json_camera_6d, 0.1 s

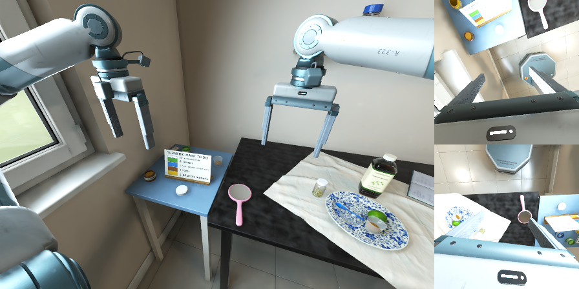R 205 3 464, 0 86 50, -88 -24 41, 128. L -243 -19 469, 0 86 50, 88 24 -41, 128. Base. Camera 617, 0 -86 -51
{"right": {"position": [0.205, 0.003, 0.464], "rotation": [-0.479, 0.443, -0.758, -0.878, -0.241, 0.414], "gripper": 0.128}, "left": {"position": [-0.243, -0.019, 0.469], "rotation": [0.478, -0.443, 0.759, 0.878, 0.241, -0.413], "gripper": 0.128}, "base": [0.000, 0.000, 0.000]}

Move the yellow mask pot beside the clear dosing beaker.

{"right": {"position": [0.205, 0.003, 0.463], "rotation": [-0.479, 0.443, -0.758, -0.878, -0.242, 0.413], "gripper": 0.128}, "left": {"position": [-0.243, -0.019, 0.468], "rotation": [0.478, -0.443, 0.758, 0.878, 0.242, -0.412], "gripper": 0.128}, "base": [0.014, -0.001, 0.010]}
